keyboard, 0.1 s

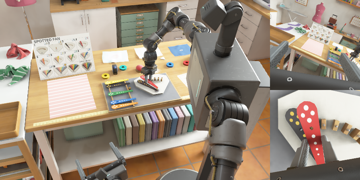R 107 1088 1376, -3 100 3, 78 0 62, 28. L -121 677 459, -49 9 87, 86 -9 49, 110. Camera 1152, 1 65 76, 100 -1 0

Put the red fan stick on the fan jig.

R> f3 x28
